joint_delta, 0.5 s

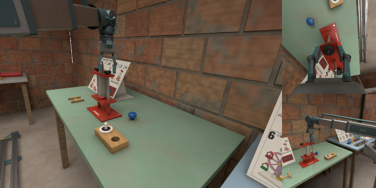R joints 20 99 112 112 0 -99 140, 688 -227 245, 0 0 -100, -35 94 0, 53. Torso joints 639. Base. Camera 1 -374 353, 95 -3 -30, -2 -100 5

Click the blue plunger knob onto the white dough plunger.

R500513501501500487502513 B500500500
